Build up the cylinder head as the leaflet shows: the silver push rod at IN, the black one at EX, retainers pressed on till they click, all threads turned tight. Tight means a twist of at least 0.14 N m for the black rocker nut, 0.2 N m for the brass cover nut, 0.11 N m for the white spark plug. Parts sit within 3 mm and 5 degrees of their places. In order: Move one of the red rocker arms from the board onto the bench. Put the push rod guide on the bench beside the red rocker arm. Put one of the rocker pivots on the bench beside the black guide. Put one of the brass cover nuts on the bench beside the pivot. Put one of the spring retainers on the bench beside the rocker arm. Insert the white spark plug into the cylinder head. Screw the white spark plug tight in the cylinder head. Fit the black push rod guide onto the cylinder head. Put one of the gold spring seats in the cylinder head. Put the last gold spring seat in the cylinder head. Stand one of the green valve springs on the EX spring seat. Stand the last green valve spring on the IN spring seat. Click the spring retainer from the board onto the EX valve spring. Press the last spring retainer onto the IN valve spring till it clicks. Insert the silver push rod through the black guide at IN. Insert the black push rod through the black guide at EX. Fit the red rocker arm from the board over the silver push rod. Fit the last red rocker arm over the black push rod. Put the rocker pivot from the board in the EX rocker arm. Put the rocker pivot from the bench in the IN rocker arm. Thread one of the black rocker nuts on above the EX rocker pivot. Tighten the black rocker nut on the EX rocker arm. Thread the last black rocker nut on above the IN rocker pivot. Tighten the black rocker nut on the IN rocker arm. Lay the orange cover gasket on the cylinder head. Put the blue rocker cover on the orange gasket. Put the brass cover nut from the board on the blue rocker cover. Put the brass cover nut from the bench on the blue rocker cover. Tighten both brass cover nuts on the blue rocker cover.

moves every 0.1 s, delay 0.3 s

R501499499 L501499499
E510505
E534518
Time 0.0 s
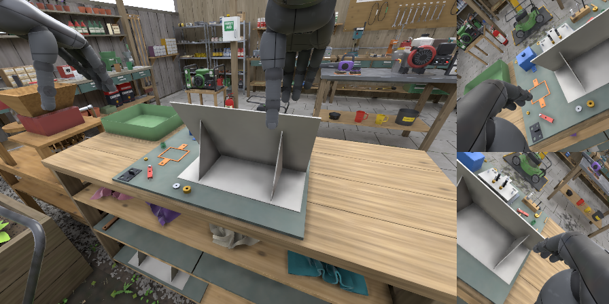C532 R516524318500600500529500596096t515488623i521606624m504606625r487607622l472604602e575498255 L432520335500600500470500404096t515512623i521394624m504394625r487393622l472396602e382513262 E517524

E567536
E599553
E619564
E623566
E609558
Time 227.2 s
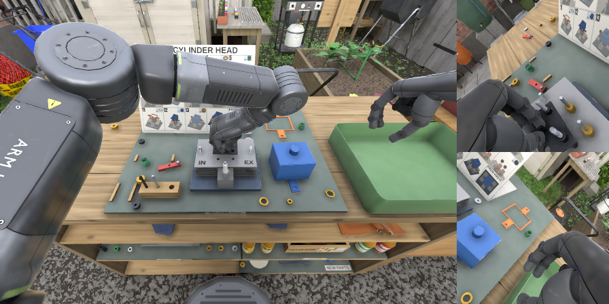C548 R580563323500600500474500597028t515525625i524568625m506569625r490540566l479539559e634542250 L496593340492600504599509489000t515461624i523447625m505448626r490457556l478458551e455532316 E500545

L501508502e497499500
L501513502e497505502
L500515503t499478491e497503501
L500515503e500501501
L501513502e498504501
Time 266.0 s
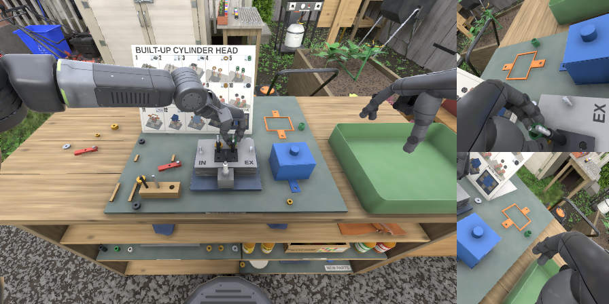C548 R580563323500600500474500596094t518490624i522603625m506596626r490540566l479539560e634544252 L502598354506600499424503435015t515470625i525440626m507439625r490457556l478458551e412534311 E500545

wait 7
Rt500504501i500496501 Lt501493498i499504499m500503499
Rt500510502i500494502m500498500l500500499 Lt500501500i500501500m500501500
Rt500503501i500497501l500499500 Li500499500m500499500
Rm500496500 Lt500501500i500498500m500498500
Lt500501500i500497500m500497500
Lt500502500i500497500m500497500
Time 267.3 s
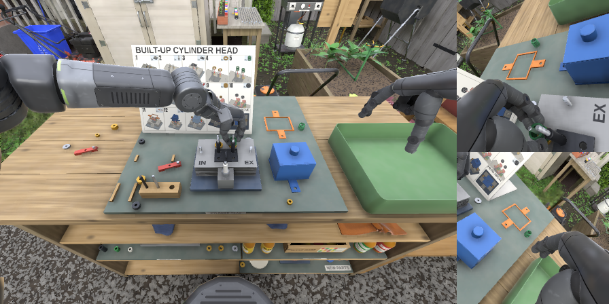C548 R580563323500600500474500596096t515493624i523602625m506605626r490540566l479539560e634544252 L502598354506600499424503435016t515471625i525440626m507439625r490457556l478458551e412534311 E500545

Rl500501500 Lt500505500i499493500m500495500r500502503l500501503
Lt500503500r500501503
Li499496499m500497500r500502506l501502506
Lt500499499i500499499r500500504l501501504
Lr500500502l500500503
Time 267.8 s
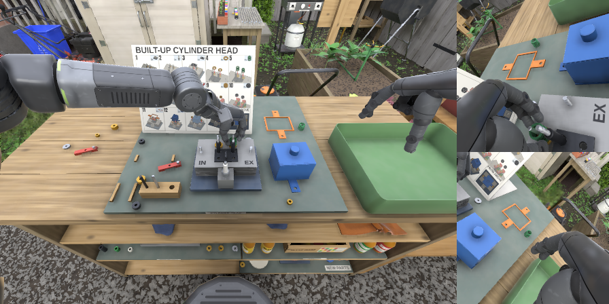C548 R580563323500600500474500596095t515492624i523602626m506602626r490540566l478539560e634544252 L502598354506600499424503435026t515475625i524433626m507434625r490458558l478459552e412534311 E500545

Lr500500502l500500502
R498501504t500505500i500495500m500495500 L499499503r500500502e496483493
R498503507t500511500i500489500m500489500 L499496503r500500502e495481492
R497507514t500511500i500489500m500489500 L500489503r500500502l501500501e494480491
R496512522t500510500i500490500m501489500 L499480503l501500501e494478490
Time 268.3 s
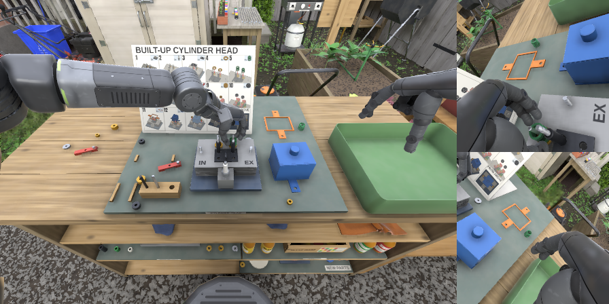C548 R580563323500600500474500596092t515494625i523600626m506600626r490540566l478539560e634544252 L502598353506600499424504435028t515475624i524431625m507432625r490459563l478461558e413533311 E500545

R495516529500499500500t500511500i500490500m501488500 L498471504r500501501e493475488
R494518535t500511500i500490500m500488500e499497503 L497465503r500501501e490472485
R494520537500499500500t500510500i500490500m500488500e498496505 L491466500500498500500e486471482
R494520538500498500500t500509500i500489500m500495500e498497507 L481469496500496500500e478472477
R494522537t500508500i500495500m500494500 L467478491499494501500e469474471
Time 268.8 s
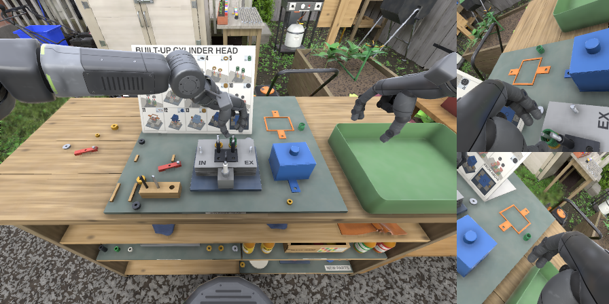C548 R578569335501600500473501596055t515512625i523582626m507581626r490540566l478539560e632541259 L502586353506600499424503435028t515475624i524431625m507432625r490459566l479461559e411528309 E500545

R494521537t500503500i500496500 L456485487499492501500e460478464
R494521538501499500500t500500499i500498500m500499500 L448489484499490501500e454483458
R494521538501498500500t500507499i500494499m500496499r500500499l501500499 L445491483499489501500e452488454
R495521538t500502500i500499500m500499500r499500500l501500500 L444491483500489501500e454493451
R495521538500499500500 L445491482500489501500e455499448
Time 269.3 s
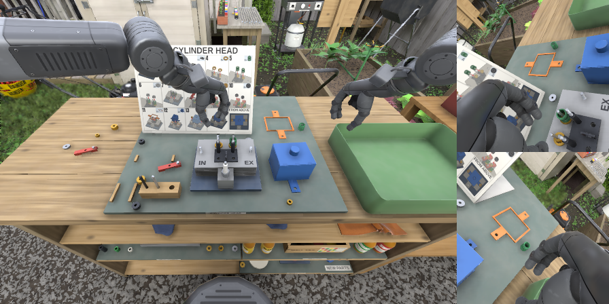C548 R575580354501600499471501596037t515520625i523572626m506572626r490540566l478539560e626537272 L484575347505600499433503426028t515475624i524431625m507432625r490460566l479461559e397521297 E500545

R495521538500499500500m500501500r500500501 L446493483499489502500e458506448
R496521539500499500500 L445492483499489502500e461512447
R496521539500499500500 L445492483499490502500e463518445
R496521539 L445492483499490501500e467524445
R496522537501499500500 L444492483499489501500e470531446
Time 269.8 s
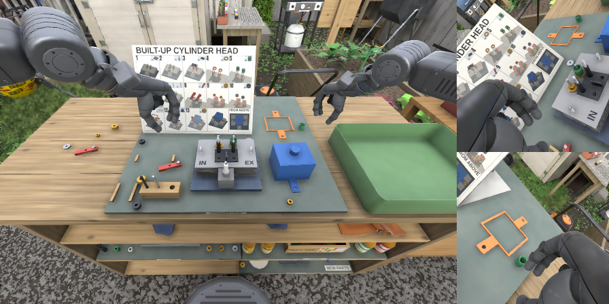C548 R573591373500600499468501595033t515523625i523571626m506571625r490540566l479539560e617539288 L455570336503600501450502414028t515475624i524431625m507432625r490460566l479461559e377524275 E500545

R497522534501498500500 L445492484499489501500e476534450
R498522527 L449493485499490502500
R500522519500500499500 L455494486499492502500
R500517512 L466494490499494501500
R501512507 L478497495499496501500
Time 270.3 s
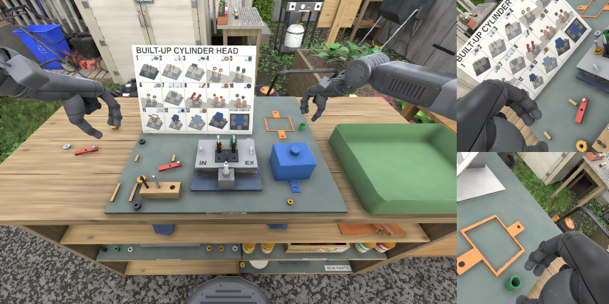C548 R571602389500600500466500594034t515523625i523571626m506571625r490540566l479539560e607546301 L426565326501600501468501405028t515475624i524431625m507432625r490460566l479461559e365537254 E500545

R502507505 L489499499499498501500
R502503505
hold
hold
R500506505
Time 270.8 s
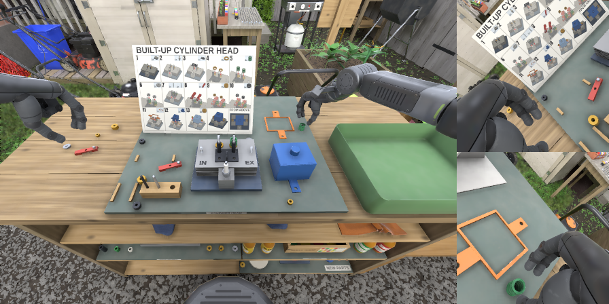C548 R571607391500600500466500594034t515523625i523571626m506571625r490540566l479539560e605549302 L416564323500600500474500403028t515475624i524431625m507432625r490460566l479461559e363543248 E500545

R500511505
R500516505
R500517505
R501514505
R501510505
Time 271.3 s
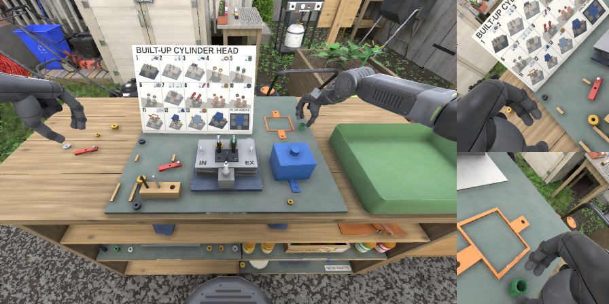C548 R570611391500600500466500594034t515523625i523571626m506571625r490540566l479539560e604551303 L416564323500600500474500403028t515475624i524431625m507432625r490460566l479461559e363543249 E500545

L499500502
hold
Rt500504500i500496500m500497500
R501502504t500506500i500494500m500495500
Ri500493500m500495500
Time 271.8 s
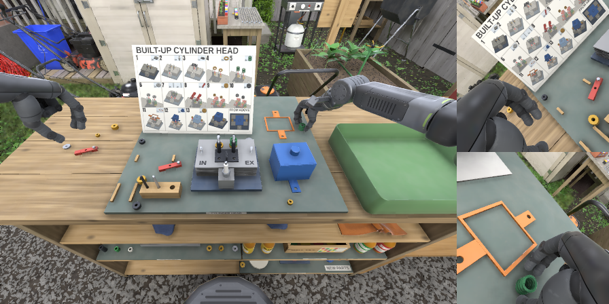C548 R570615391500600500466500594034t515523625i523571626m506571625r490540566l479539560e604553303 L416563323500600500474500403028t515475624i524431625m507432625r490460566l479461559e362543249 E500545

Rt500505500i500493500m500495500
R501501505t500505500i500493500m500495500
Ri500493499m500495500
Rt500499500i500499499m500495500
Rt500504499i500496499m500499500
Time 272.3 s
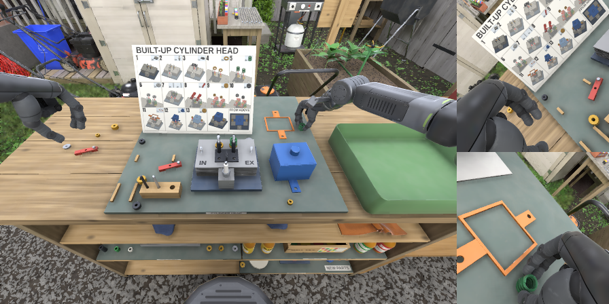C548 R570615391500600500466500594019t515529625i524562626m506564625r490540566l479539560e604553303 L416563323500600500474500403028t515475624i524431625m507432625r490460566l479461559e363543249 E500545

Rt501510498i499495499m500499499r500500499l500500499
Rt501512497i499494499m500498499r500500497l500500497
Rm500497498
R501500505t501511497i499493498m500495498r500500497l501500497
Rr500500497l501501498
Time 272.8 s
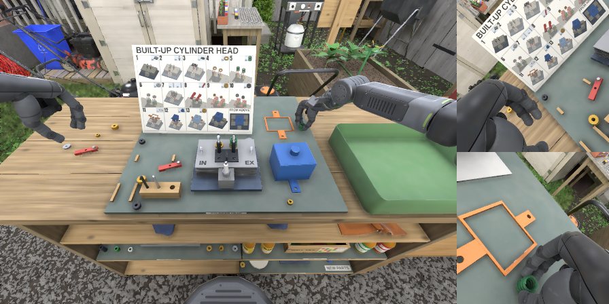C548 R570615391500600500466500594016t515530625i524560626m506563626r490540565l479539559e604553303 L416563323500600500474500403028t515475624i524431625m507432625r490460566l479461559e363543249 E500545

R501500505r500500497l501501498
Rr500500497l500500498
Rr500500497l500500498
Rt502511497l500500498
Rm499494498r500501498l500501498
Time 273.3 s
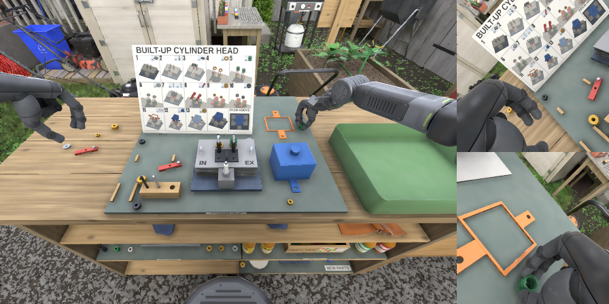C548 R570615391500600500466500594016t515531625i524559626m507563625r490540560l479540555e604552303 L416563323500600500474500403028t515475624i524431625m507432625r490460566l479461559e363543249 E500545

Rt502512497l500501498
Ri498493498r499501498
R502502504l500501499
Rr499501499
R501502504
